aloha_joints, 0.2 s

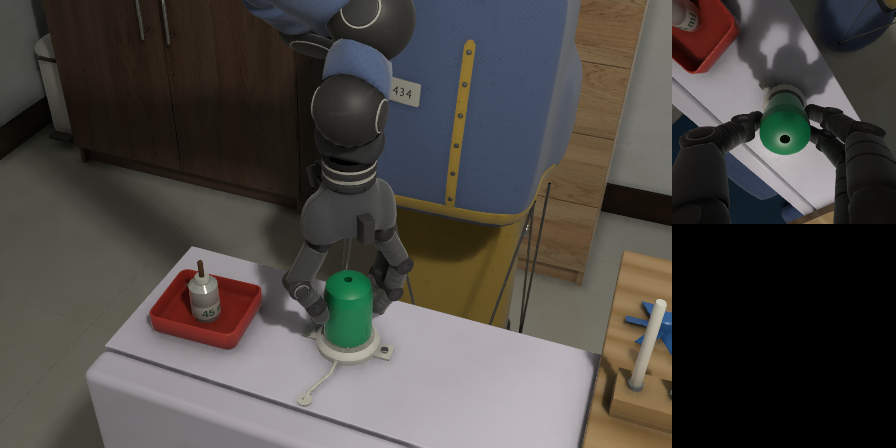R joints 134 14 -115 104 -67 37 41, 689 43 992, 0 -1 -100, -73 68 -1, 50, tips 0 -37 176, 15 36 178, -15 35 178. Torso joints 469. Camera 1391 300 1671, -75 -29 -60, -36 93 0
[2.334, 0.243, -2.014, 1.816, -1.166, 0.652, 0.718, 0.33, 0.000, -0.037, 0.176, 0.015, 0.036, 0.178, -0.015, 0.035, 0.178, 0.469]

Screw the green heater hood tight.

[2.299, 0.259, -1.968, 1.814, -1.219, 0.631, 1.128, 0.23, 0.000, -0.014, 0.170, 0.015, 0.018, 0.173, -0.015, 0.018, 0.173, 0.470]
